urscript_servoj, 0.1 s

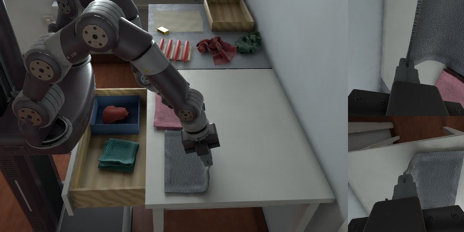R joints 10 25 18 99 9 21 72, 517 -256 291, 30 1 -95, -95 0 -30, 3. L joints -36 29 22 111 50 -39 -108, 510 -11 286, 79 1 -62, -62 0 -79, 3. Torso joints 680. Base. Camera 377 -855 1015, 5 74 -67, 100 -4 2
servoj([0.1726, 0.4343, 0.3159, 1.7241, 0.1569, 0.3735, 1.2582]) # right
rq_move(248) # right
servoj([-0.6353, 0.5048, 0.3915, 1.9288, 0.8714, -0.6742, -1.8868]) # left
rq_move(247) # left
set_torso([0.680])
set_base([0.000, 0.000, 0.0000])

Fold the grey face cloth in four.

servoj([0.1656, 0.4299, 0.3386, 1.7527, 0.1516, 0.3252, 1.2927]) # right
rq_move(255) # right
servoj([-0.6257, 0.5090, 0.4256, 1.9306, 0.7972, -0.6860, -1.8201]) # left
rq_move(249) # left
